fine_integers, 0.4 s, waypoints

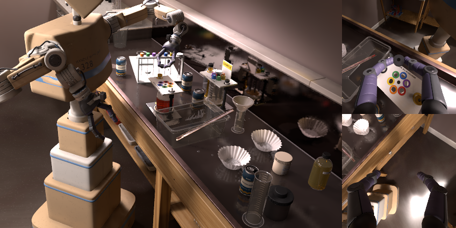R 416 -422 307, 54 17 -82, 3 -98 -19, 84, tips 0 -51 146, 0 50 146. L 355 243 297, -9 -79 -60, -99 10 0, 18, tips 0 17 145, 0 -17 145. Base. Camera 1008 -1440 1059, -28 82 -50, 93 36 7
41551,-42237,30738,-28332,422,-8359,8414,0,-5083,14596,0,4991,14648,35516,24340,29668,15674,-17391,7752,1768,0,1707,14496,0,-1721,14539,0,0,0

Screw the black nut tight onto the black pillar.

41405,-41865,30938,-28386,383,-8413,8441,0,-5076,14599,0,5014,14648,35370,24712,29668,15756,-17329,7820,269,0,-197,13623,0,1123,13136,0,0,0
